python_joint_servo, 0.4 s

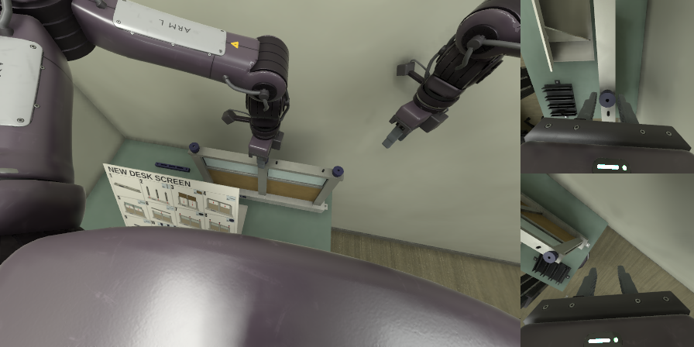R joints 124 45 -126 97 -76 21 97, 508 -272 358, 0 0 -100, 65 -76 0, 38. L joints 109 22 -113 108 -70 12 77, 430 61 288, 0 0 -100, 99 -13 0, 38. Torso joints 939. Base. Camera 121 11 772, 47 9 -88, 19 -98 0
right.servo_j([2.158, 0.783, -2.199, 1.696, -1.334, 0.371, 1.687])
right.gripper.move(0.038)
left.servo_j([1.900, 0.388, -1.977, 1.880, -1.218, 0.205, 1.337])
left.gripper.move(0.038)
torso.move(0.939)
base.move(0.000, 0.000, 0.000)

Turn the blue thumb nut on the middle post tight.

left.servo_j([1.900, 0.388, -1.975, 1.879, -1.221, 0.207, 1.340])
left.gripper.move(0.000)
